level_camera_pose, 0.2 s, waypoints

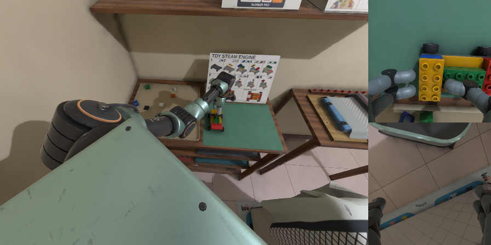R 273 997 -264, 0 100 0, 48 0 87, 126, tips 0 -75 146, 12 74 147, -12 74 147. L 198 660 526, 1 100 0, -7 0 -100, 37, tips 0 28 129, 12 -26 130, -12 -26 130. Base. Head 44 56. Camera 1519, 0 83 56, 100 0 0
R568749184500600500548500587126t500500500i500500500m500500500 L549665382501600500493500400037t500500500i500500500m500500500 B500500500 E500500

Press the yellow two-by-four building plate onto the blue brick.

L549662381i500500501 E499500
